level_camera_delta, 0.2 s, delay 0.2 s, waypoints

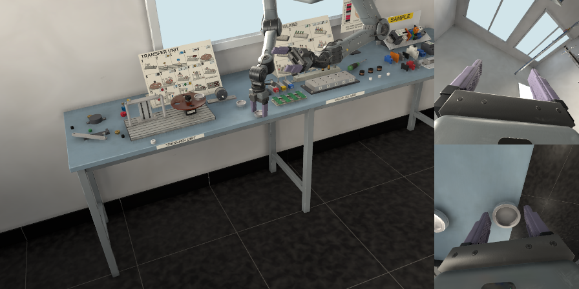R 124 1029 1851, 0 100 0, 64 0 -76, 68. L 198 630 1541, -82 -28 -50, 37 40 -84, 94. Base. Camera 1871, -5 55 84, 100 9 0

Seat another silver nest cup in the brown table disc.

R500502499500500500460 L500500500 B500500500
